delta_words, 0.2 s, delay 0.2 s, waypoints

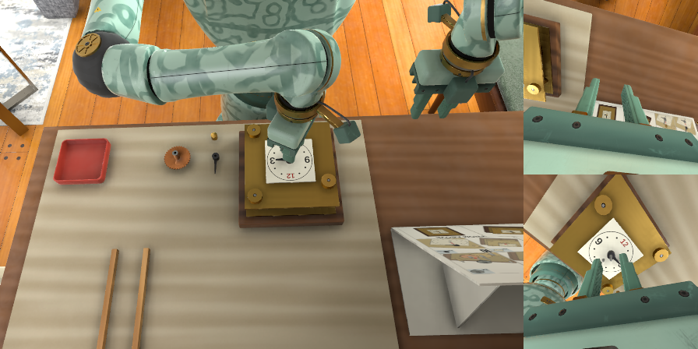R 41 564 326, 0 100 0, -46 0 -89, 28. L 273 531 377, 0 100 0, 100 0 2, 36. Base. Camera 706, -2 90 44, 100 3 0

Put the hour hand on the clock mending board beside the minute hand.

R down 19 tipaway 0 L right 1 down 1 away 1 B500500500
